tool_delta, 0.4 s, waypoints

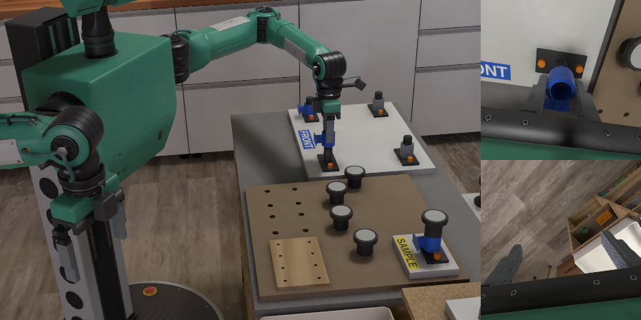R -261 611 830, 0 100 0, 46 0 89, 110. L 206 831 1633, -1 100 -1, 4 -1 -100, 37. Base. Camera 942, -3 48 88, 100 5 0

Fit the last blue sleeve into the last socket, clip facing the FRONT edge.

R500500500500500500500 L500499541500500500489 B500500500
